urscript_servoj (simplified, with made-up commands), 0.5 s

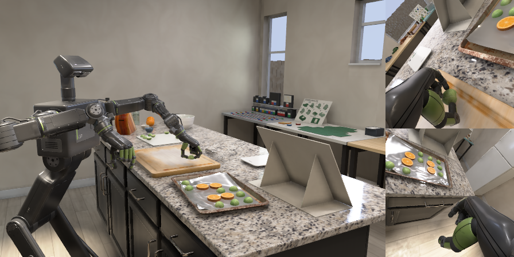R joints 100 75 -86 129 -109 78 -125, 428 -284 169, -1 0 -100, 100 0 -1, 30, tips 15 15 125, 15 78 125, 7 44 74, -9 41 66, -21 39 60. L joints 101 50 -112 103 57 -60 75, 559 246 58, 0 1 -100, -99 -16 0, 18, tips 17 -23 107, 17 -68 108, 6 -43 67, -10 -41 60, -21 -40 54. Torso joints 453. Base. Camera 975 -1395 534, -24 95 -18, 97 24 0
right: servoj([1.7409, 1.3153, -1.4931, 2.2462, -1.9071, 1.3543, -2.1827])
right: rq_move(175)
right: set_thumb([0.015, 0.015, 0.125])
right: set_index([0.015, 0.078, 0.125])
right: set_middle([0.007, 0.044, 0.074])
right: set_ring([-0.009, 0.041, 0.066])
right: set_little([-0.021, 0.039, 0.060])
left: servoj([1.7569, 0.8715, -1.9597, 1.7894, 0.9863, -1.0496, 1.3025])
left: rq_move(207)
left: set_thumb([0.017, -0.023, 0.107])
left: set_index([0.017, -0.068, 0.108])
left: set_middle([0.006, -0.043, 0.067])
left: set_ring([-0.010, -0.041, 0.060])
left: set_little([-0.021, -0.040, 0.054])
set_torso([0.453])
set_base([0.000, 0.000, 0.0000])

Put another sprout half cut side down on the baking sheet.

right: servoj([1.7428, 1.3158, -1.4916, 2.2466, -1.9043, 1.3559, -2.1834])
right: set_thumb([0.016, 0.016, 0.125])
right: set_little([-0.021, 0.039, 0.059])
left: servoj([1.6892, 0.4690, -1.8904, 1.4697, 1.0855, -1.0052, 1.2019])
left: rq_move(217)
left: set_thumb([0.017, -0.025, 0.106])
left: set_index([0.018, -0.064, 0.107])
set_base([0.000, 0.000, 0.0002])
